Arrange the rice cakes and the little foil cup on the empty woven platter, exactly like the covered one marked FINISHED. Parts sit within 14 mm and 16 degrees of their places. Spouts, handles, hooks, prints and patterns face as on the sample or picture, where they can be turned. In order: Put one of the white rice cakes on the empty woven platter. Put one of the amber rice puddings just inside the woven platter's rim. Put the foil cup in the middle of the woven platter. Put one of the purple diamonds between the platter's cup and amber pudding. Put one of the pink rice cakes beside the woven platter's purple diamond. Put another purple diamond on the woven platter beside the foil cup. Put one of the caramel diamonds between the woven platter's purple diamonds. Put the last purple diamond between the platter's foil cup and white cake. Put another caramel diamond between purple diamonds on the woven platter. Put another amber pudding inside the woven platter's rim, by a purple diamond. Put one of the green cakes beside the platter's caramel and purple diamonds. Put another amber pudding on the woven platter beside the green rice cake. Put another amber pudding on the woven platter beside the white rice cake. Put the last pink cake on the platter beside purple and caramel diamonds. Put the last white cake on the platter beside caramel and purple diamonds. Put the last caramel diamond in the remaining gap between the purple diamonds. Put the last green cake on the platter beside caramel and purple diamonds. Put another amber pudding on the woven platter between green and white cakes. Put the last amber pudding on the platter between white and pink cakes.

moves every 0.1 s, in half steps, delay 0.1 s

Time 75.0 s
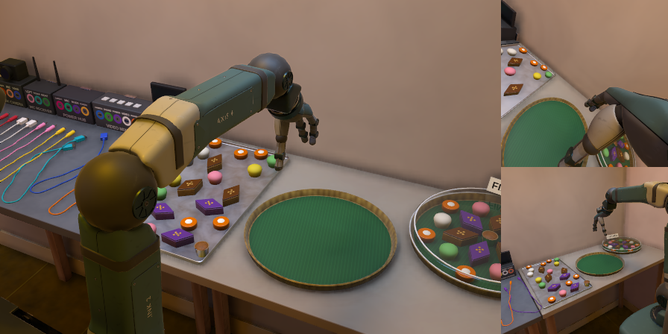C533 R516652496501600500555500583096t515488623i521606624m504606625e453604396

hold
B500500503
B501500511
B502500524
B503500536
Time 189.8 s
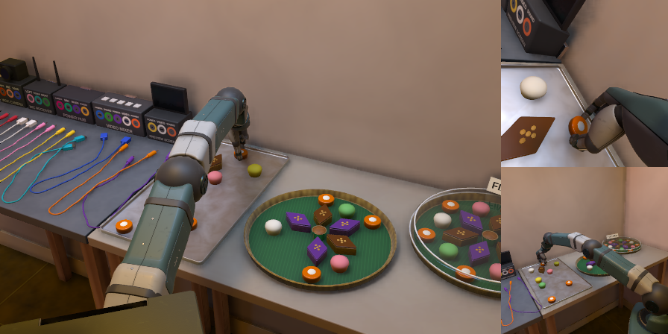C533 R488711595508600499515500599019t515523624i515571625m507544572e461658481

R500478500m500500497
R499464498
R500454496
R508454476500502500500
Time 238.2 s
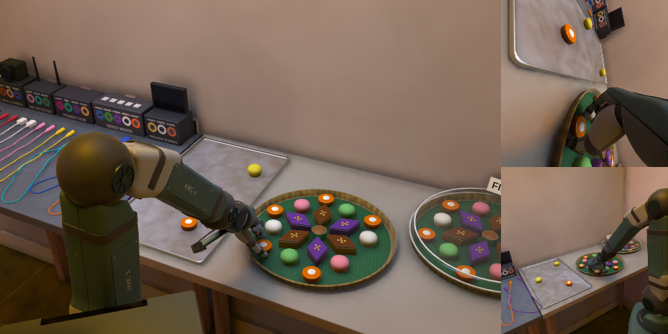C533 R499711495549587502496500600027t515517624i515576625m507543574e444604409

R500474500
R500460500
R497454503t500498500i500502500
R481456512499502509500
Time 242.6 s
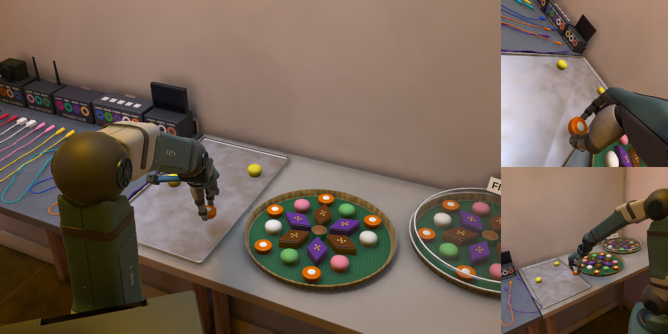C533 R472699513504600500526499597019t515523624i515570625m507543569e443604410

R617494458499530498500
R618496455499530498500
R618498455499530498500
R618500455499528498500
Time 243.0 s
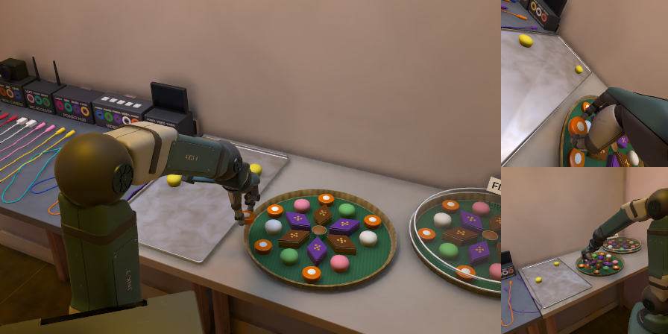C533 R497697503503600498548500588019t515523624i515570625m507543569e445604410

R618502455499528498500
R617502454499526498500
R617502454499526498500
R615504454499526498500
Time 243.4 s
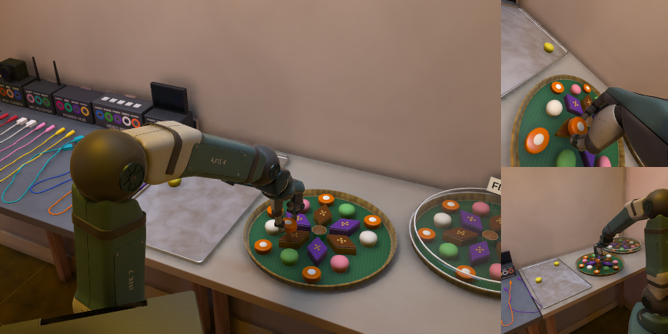C533 R517697496503600498562500579018t515523624i515570625m507543569e449605413

R615508454499524498500
R615510454499524498500
R610512456499522498500
R598516461499518498500
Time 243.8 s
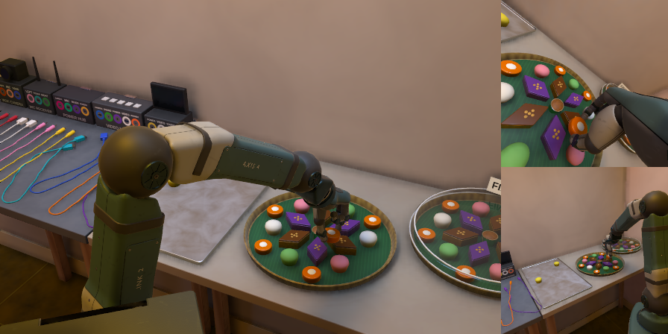C533 R539699488502600497575500567018t515523624i515570625m507543569e457607417

R576520469499514498500
R552520478
R527512486499504498500
Rt501503500i500496499m500500499
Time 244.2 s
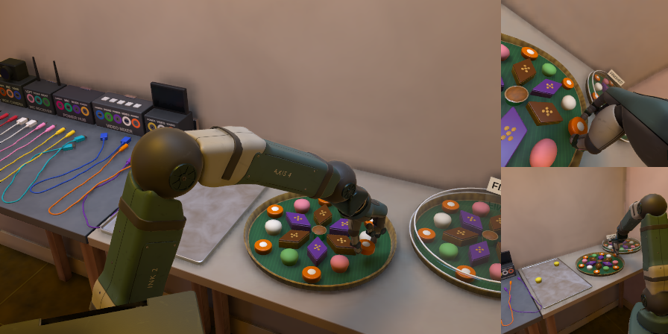C533 R554702482502600497581501559018t515523624i515570625m507543569e466610420

hold
hold
R503516501
R503528501
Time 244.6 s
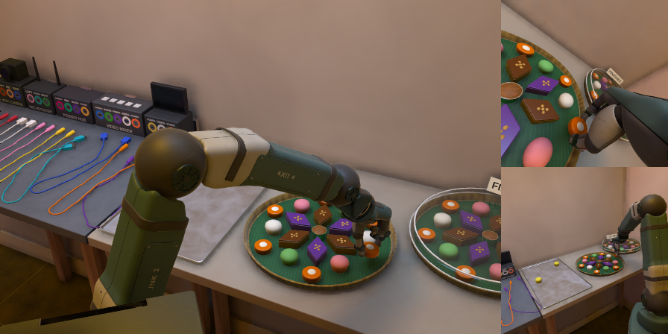C533 R556703481502600496581500558018t516523624i515569625m507543568e467610420

R501534502
R500530500
R500522500
R500516500i500498500
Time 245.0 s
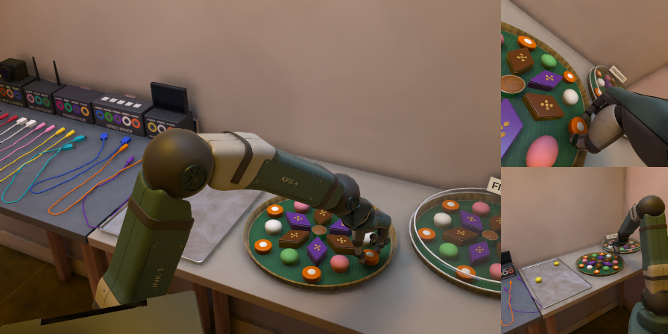C533 R556709481502600496581500558018t516523624i515569625m507543568e470611422

R500508500t500501500i500499500
Rt500499500i500501500
R500502500t500496500i500503500
Rt500494500i500505500
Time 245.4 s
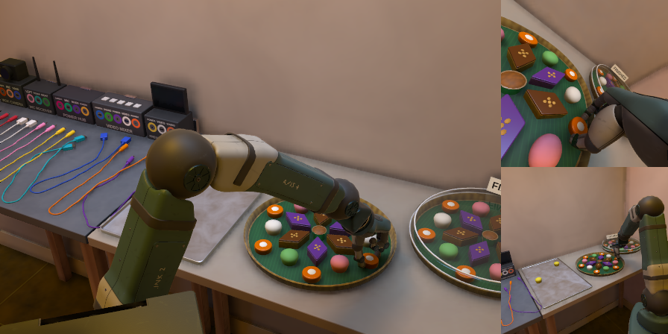C533 R556711481502600496581500558019t516523624i515570625m507543568e470612423

Ri500506500m500500503
Rm500500504
Rm500500505
hold
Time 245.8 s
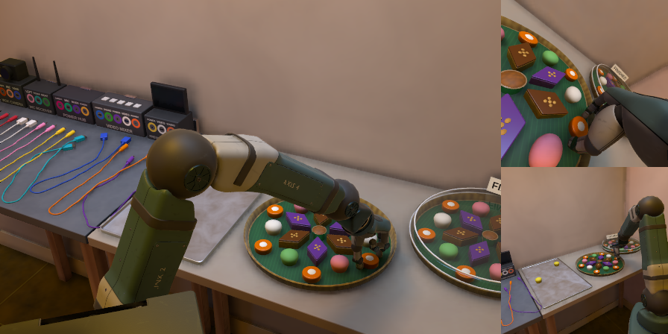C533 R556711481502600496581500558027t516517624i515576625m507543571e471612423

hold
hold
R500488500
R500474500
R500460500
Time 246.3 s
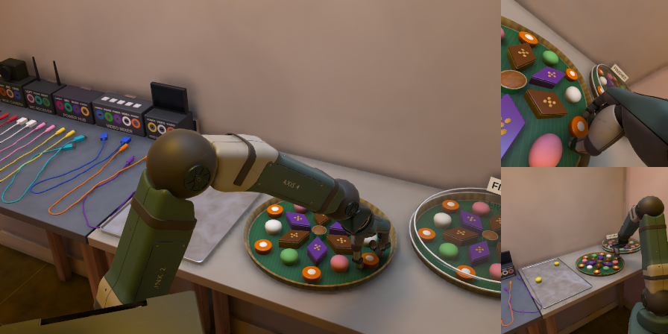C533 R556710481502600496581500558028t516517624i515576625m507543574e470611422

R497454497t499494500i500506500
R486452490502502499500t499482500i500518500
R471452481t500476500i500525500
R457446471501502502500t501481499
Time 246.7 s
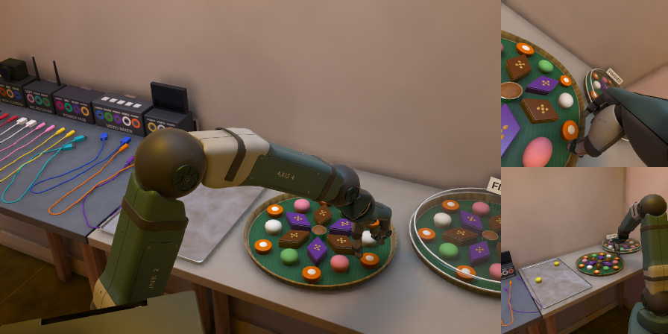C533 R555702480503600497581500558038t515510625i515584626m507543574e466609420

R453440466501504502500t500487498i500512498
R451436465
R451436465501504502500
R452440469
